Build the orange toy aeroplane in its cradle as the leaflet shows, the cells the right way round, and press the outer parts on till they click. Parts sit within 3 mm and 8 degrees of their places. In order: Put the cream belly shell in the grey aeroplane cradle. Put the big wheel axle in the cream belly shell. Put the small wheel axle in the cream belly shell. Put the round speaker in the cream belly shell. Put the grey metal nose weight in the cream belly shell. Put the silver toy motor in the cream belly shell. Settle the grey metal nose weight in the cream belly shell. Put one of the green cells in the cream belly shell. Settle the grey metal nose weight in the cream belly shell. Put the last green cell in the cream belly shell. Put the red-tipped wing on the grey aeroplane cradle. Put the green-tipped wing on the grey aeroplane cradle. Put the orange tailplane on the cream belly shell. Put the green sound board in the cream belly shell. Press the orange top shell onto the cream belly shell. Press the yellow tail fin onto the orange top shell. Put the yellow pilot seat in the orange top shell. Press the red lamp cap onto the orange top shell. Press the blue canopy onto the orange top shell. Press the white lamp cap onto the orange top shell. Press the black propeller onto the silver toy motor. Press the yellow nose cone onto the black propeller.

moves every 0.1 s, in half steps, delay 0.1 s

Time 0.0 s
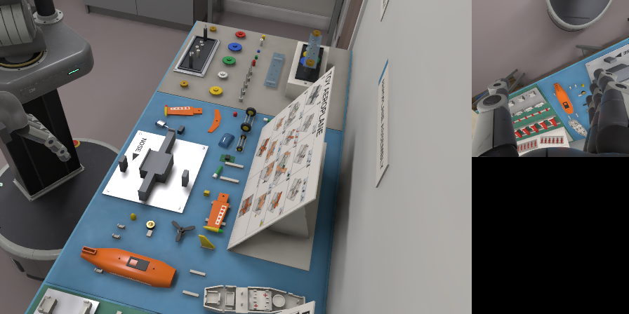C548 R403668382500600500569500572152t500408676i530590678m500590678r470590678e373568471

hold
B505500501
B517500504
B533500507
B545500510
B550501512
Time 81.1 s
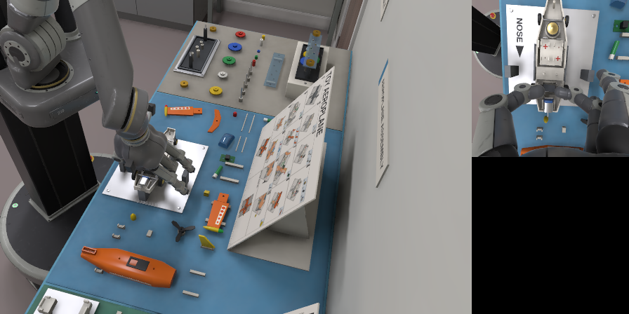C548 R461709419506596527597500477017t500478658i530594676m500517659r470596676e422572460

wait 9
Rm500493498
Rt500503498m500497499
Rt500499500m500500501
Rt500498500m500502500
Rt500498500
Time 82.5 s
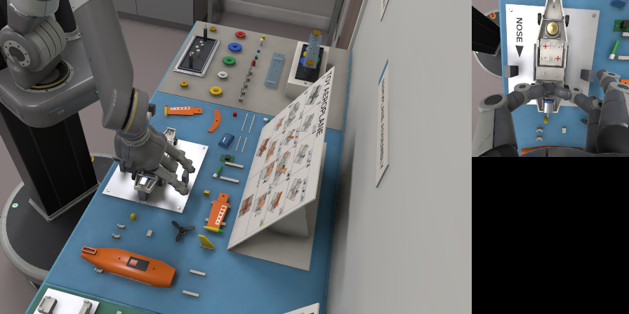C548 R461709419506596527597501477016t500477658i530594676m500517659r470595676e422572460

hold
Rm500501500
Rm500501500
R499500502t500498501
R499490502
R500478500
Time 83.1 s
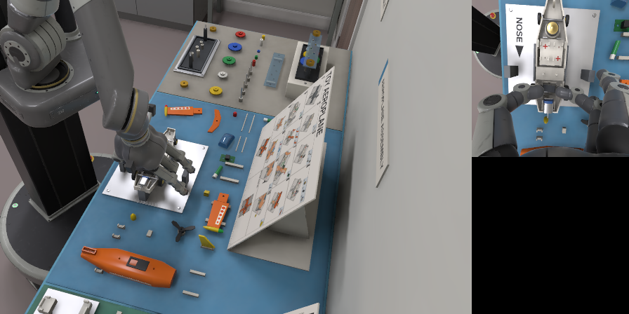C548 R461709419506596527597501477020t500476658i530594676m500519659r470595676e421572460

R506470502501514503500t500500501i500511494m500501500r500511494
R515470503501536510500t500501500i500517491m500501501r500519489
R526476508500554519500i500517491r500520488
R537482512499568523500i500516490m500501501r500519488
R543488514499576523500i500514489r500513491
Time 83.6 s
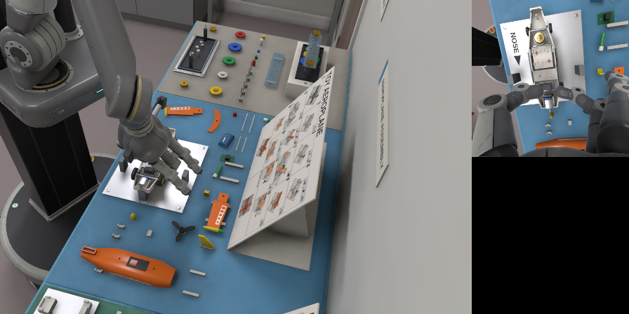C548 R464703419505597525588508454021t500476658i530609669m500520660r470610668e419570463

R544492512497578522500i500512491r500509493
R544494512496580524500e536512533
R543496514496584524500i500504497e541516536
R543500514495586523500r500502498e541518536
R542502513493588522500e541520539
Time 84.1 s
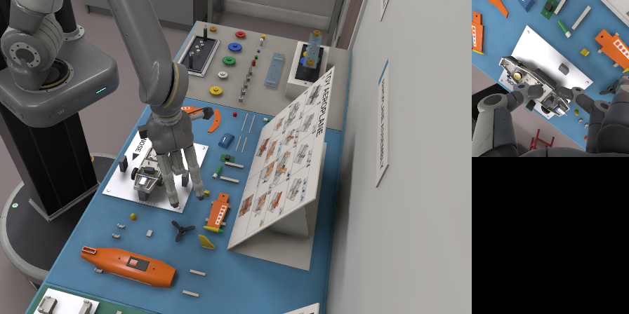C548 R477700423499598520520520404021t500476658i530625657m500520660r470622659e430574473

R542502513491590521500r500503497e545524544
R543504514491590521500
R543508514490590520500
R543510514489590517500
R542510516489592517500
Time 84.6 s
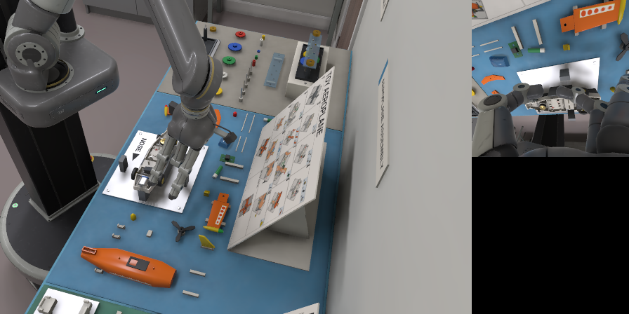C548 R489702427494599514436507424021t500476658i530625657m500520660r470622659e444583487

R542514513487592516500e556558560
R543518514486590515500e558568562
R542524516486590515500
R539530514487588513500r500504496
R531536511486576510500
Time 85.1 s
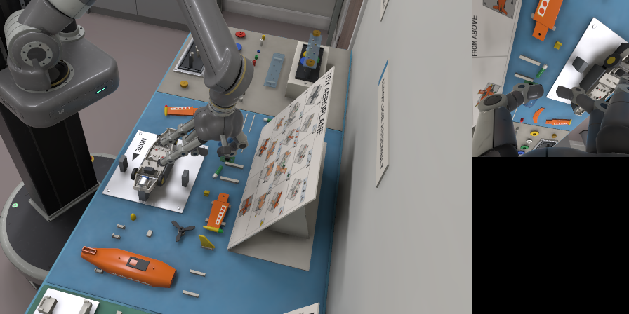C548 R500706431490599509401490493021t500476658i530625657m500520660r470622659e456598500

R522538510488560507500
R512534508492538505500
R502526504496518502500
R499514502498506499500
hold
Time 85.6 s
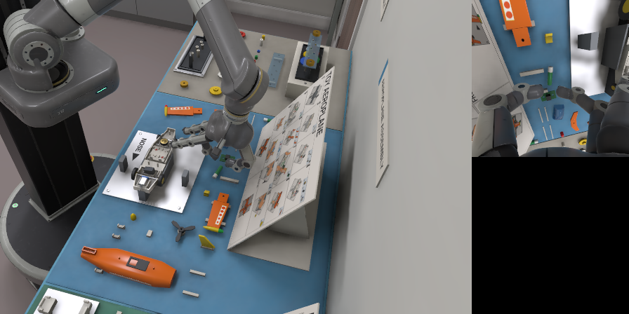C548 R505715433487599506410485542021t500476658i530625657m500520660r470622659e465613508

hold
hold
R499514502500498500500t500504500m500497500r500503498
R498528503t500502499m500498499r500502498
R497532501500498500500t500503500m500497500r500502498
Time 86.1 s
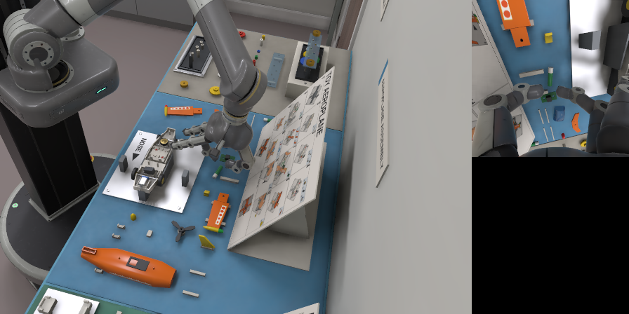C548 R505716433487599506410486542020t500477658i530625657m500520660r470623659e465614508

R494530501501498498500t500501499m500498499r500500499
R492528502t500503498i500493506m500495498r500495504
R490524501t500506497i500490509m500491496r500493506
R490520501i500491509r500492506
Rt500500501i500495505m500503502r500504497
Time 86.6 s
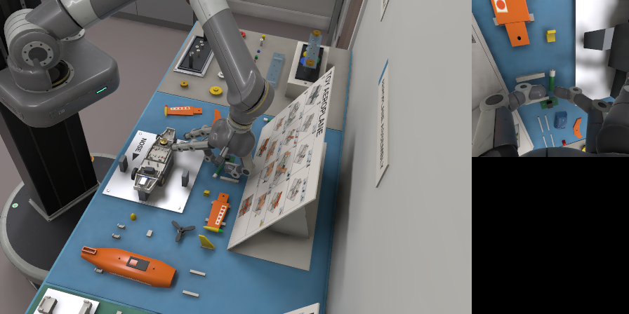C548 R505721433480598507411479541008t500482656i530630651m500512657r470619661e468618506

Ri500494506
Rt500497502
R492510502i500492507
R497502501i500492508
R504492498498500484500i500490510
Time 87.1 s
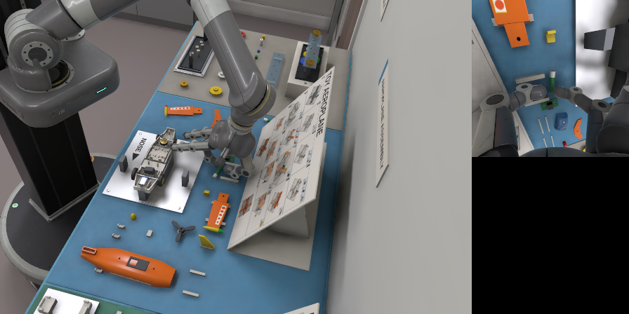C548 R505722433480598507411479541013t500481657i530630651m500517660r470624657e468618506

R509480497493500493500i500489510
R508472498490498505500i500490509
R504472505488500514500i500500499
R501484506488502518500i500504496
R503494507490500515500i500505495
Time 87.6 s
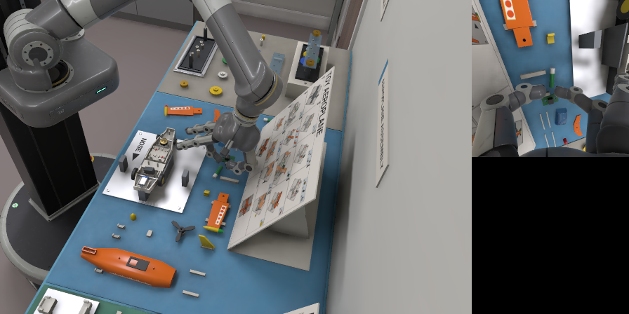C548 R506716433475597501413477543013t500480658i530619662m500517660r470624657e468619508

R503500507495500508500i500504497
R498502503498500503500
hold
hold
hold
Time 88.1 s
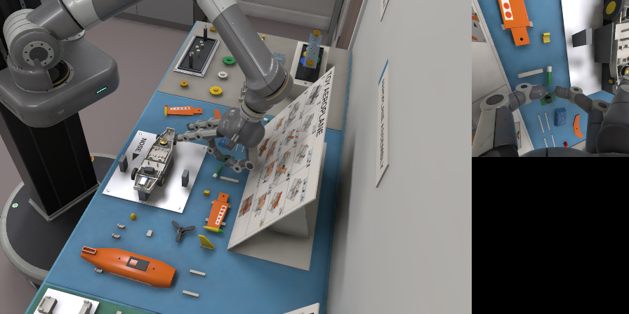C548 R506716434468595496415473544013t500480658i530625657m500517660r470624657e468622510

R497512498500502500500
R492526497
R489530498500502500500
R491526499
R493518500
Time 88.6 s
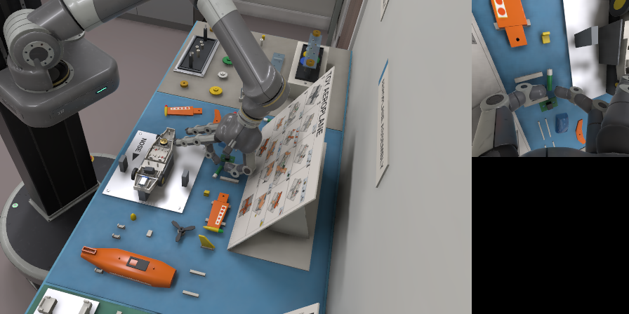C548 R505721434468595497415473545013t500480658i530625657m500517660r470624657e469624510

R496512499
hold
hold
Rt500504500m500496500
Rt500505500
Rm500495500
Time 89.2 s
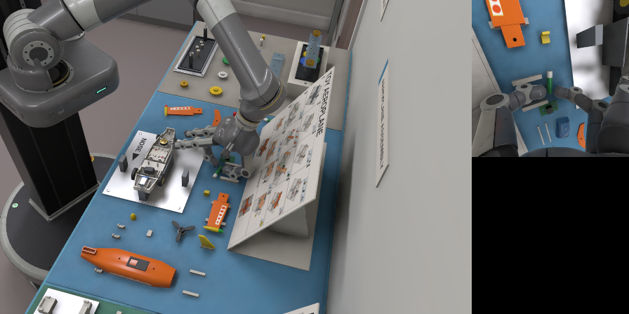C548 R504723434469595497415473545011t500482657i530625657m500516660r470624657e470626511

Rt500504500m500495500
Rt500503501
Rt500500501m500499500
Rt500499500i500499501m500497498
Rt500501498i500495504m500494496r500496504
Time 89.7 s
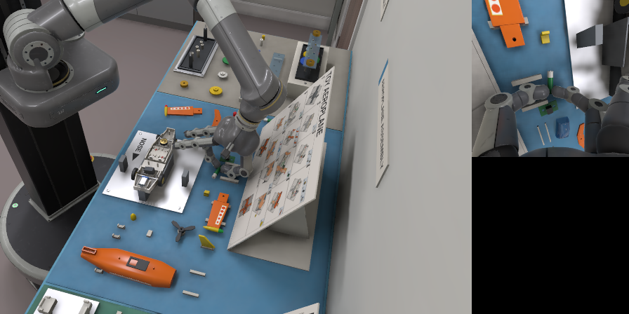C548 R504723434468595497415473545003t500486658i530625657m500512661r470624657e470626511

Ri500492507r500492507
R500490500t500503498i500492507m500494497r500491507
R498476499502496501500i500492506r500490508
R496456499509476497500i500492506r500492506
R491442499518454495500i500492505r500492505
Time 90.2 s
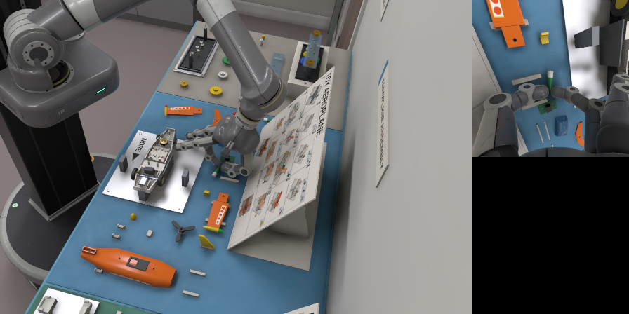C548 R504720434468595497415473544003t500485657i530616664m500511660r470615665e469624511

R484438499524434492500i500492505r500495503
R476440496527418489500i500493505r500497502
R468448498528412487500i500492505r500494503
R463456498525412488500i500495503e431408462
R461464498521412485500i500500499r500496502
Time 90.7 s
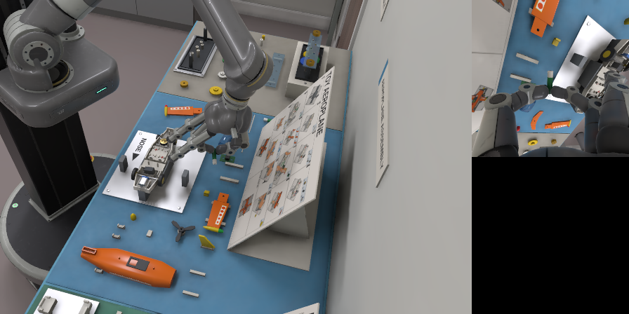C548 R498704433480598501407481468003t500485657i530604673m500511660r470605672e452594501

R460470500520410484500i500500499r500495502
R456476498517410485500i500498501r500495502
R454480497515410484500i500494503
R455484499512408482500i500494503r500495502
R453488498509408482500
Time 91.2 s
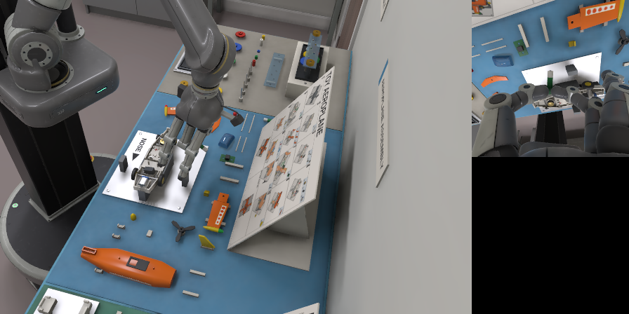C548 R486697433493600505465503406003t500485657i530599674m500511660r470597675e428574486

R452494497508410481500
R452498497506410480500i500497501
R451500499503412481500
R452504500500416481500
R455512499498422482500
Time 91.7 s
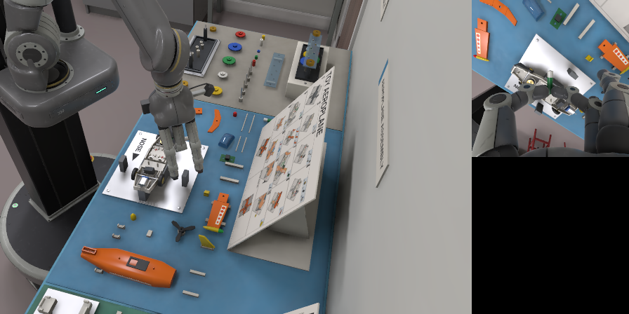C548 R474696433505599509543506410003t500485657i530595676m500511660r470595676e410567476

R456518498496428481500
R461522498496432481500
R465530499495436482500
R474534500494448487500
R485532497495468492500
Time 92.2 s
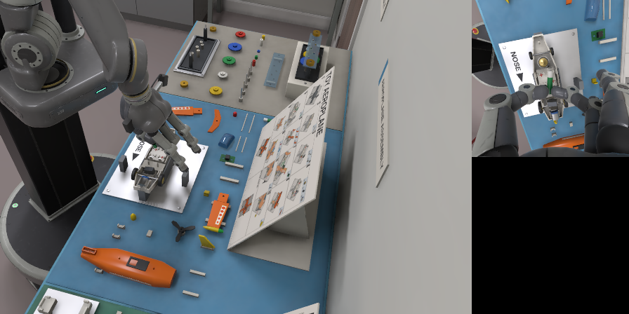C548 R463701433516598513591491459003t500485657i530594676m500511660r470594676e400565471

R494524498498486496500
R497512501500496500500
hold
R500498500500500500500
Rt500503499i500502499m500496499r500502499
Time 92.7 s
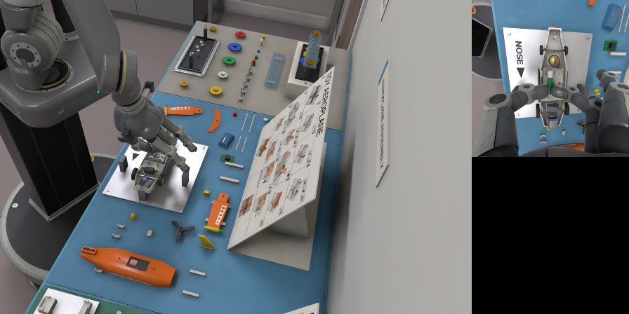C548 R461707432517598514596487474003t500485657i530594676m500511660r470594676e404566471

R498500499497498501500t500502499i500507497m500497499r500506497
R497502501493498503500i500510495r500510495
R497504501492498502500i500511494r500511495
R500506500494498501500i500509495r500509495
R499506502
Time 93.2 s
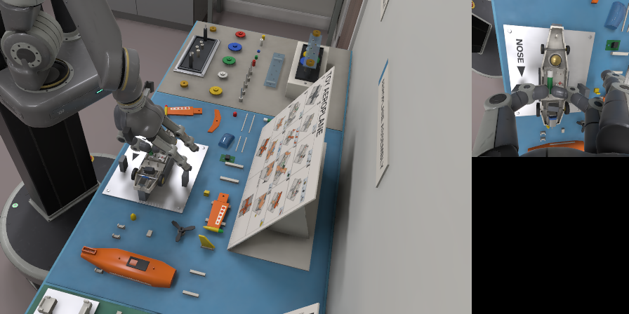C548 R461707432516598510596487476003t500485657i530603672m500511660r470603672e402565471

R501504503i500504498r500503498
R501502506
R501504503504500498500
R498506499508500498500e521504501
R499506497508500498500i500501499r500501499
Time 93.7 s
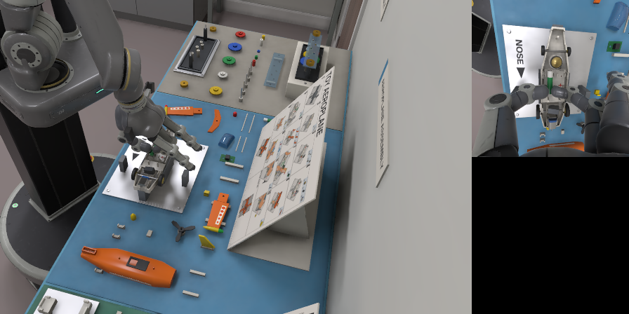C548 R461708433516598510596487476003t500485657i530610669m500511660r470609669e404565471

R501504498507500497500
R499504497506500499500
R499502497506500499500
hold
R498500499
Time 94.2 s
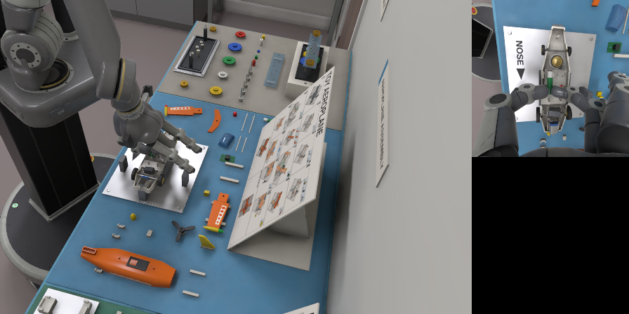C548 R461710433517597517596487475003t500485657i530610668m500511660r470610668e409567470

hold
hold
Rt500501499m500498499
Rt500501500m500499500
Rt500499500m500501500
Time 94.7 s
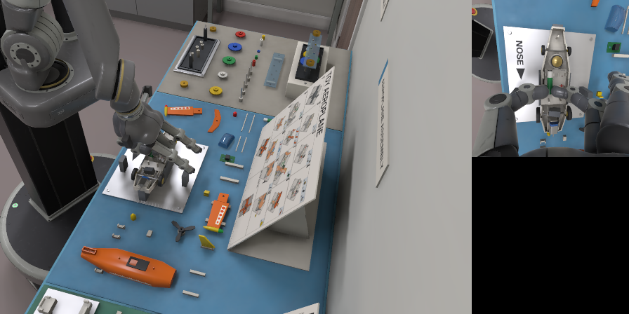C548 R461710433518597517596487475003t500485657i530611668m500511660r470610668e409567470

Rt500497500m500503500
Rt500495500m500505500
Rt500491500i500506496m500510500r500506496
Rt500493500i500510493r500510493
Ri500511492r500510493
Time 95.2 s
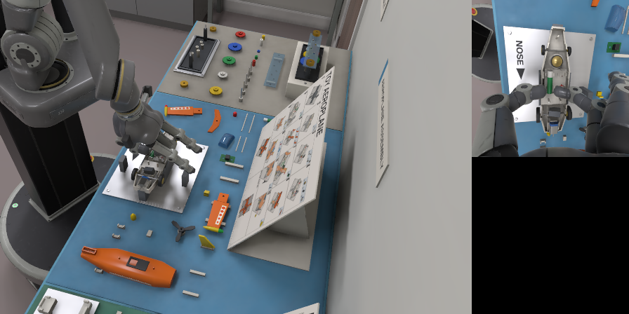C548 R461710433518597517596487475018t500478658i530615665m500520660r470615665e409567470

Ri500508493r500509493
Ri500505496
Ri500503497r500504497
hold
Rr500501499
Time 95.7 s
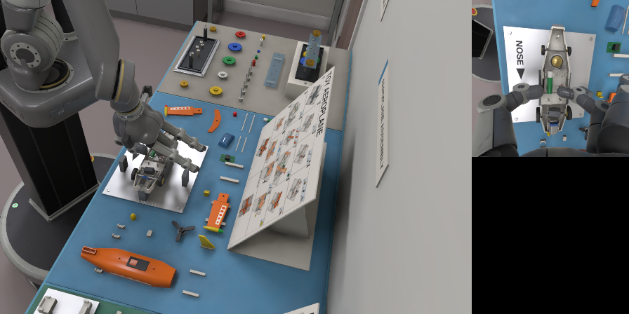C548 R461710433518597517596487475023t500476657i530624658m500522661r470624657e409567470

hold
R500494500
R500482500r500503497
R499474494501500503500
R500470478503500507500
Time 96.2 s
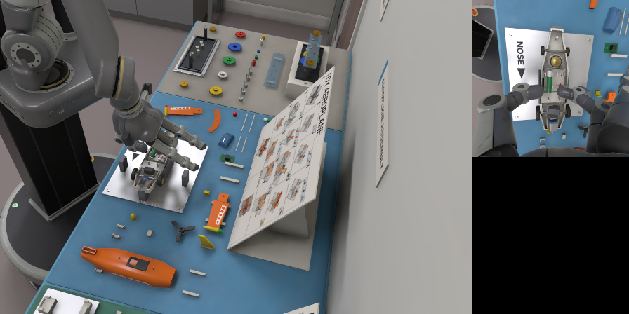C548 R461707432518597517596487475023t500476657i530624657m500522661r470621660e406566471

R504474462506498509500
R503486445511496512500
R502498442512498515500
R502508456508498510500
R501510477504498505500
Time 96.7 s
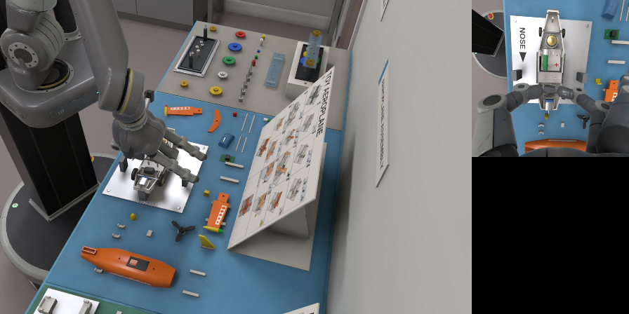C548 R461703420507597525597499477023t500476657i530624657m500522661r470622659e420570467

hold
hold
hold
hold
R501504498
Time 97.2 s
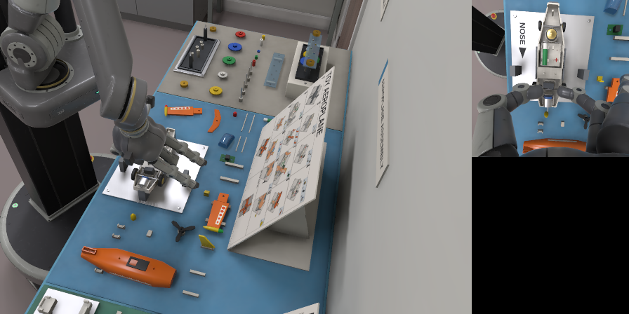C548 R461704419506596526597500477023t500476657i530624657m500522661r470622659e422571466

R500508500
R498516499
R498520499
R500518500
R500514500
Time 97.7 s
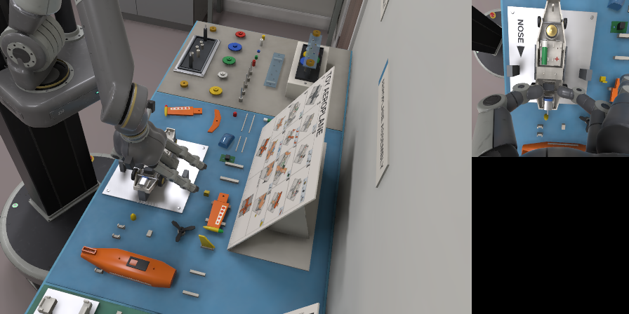C548 R461708418506596526597500477023t500476657i530624657m500522661r470622659e424573465

hold
R500502500
Rt500500501
hold
Rt500503501m500495500r500503497
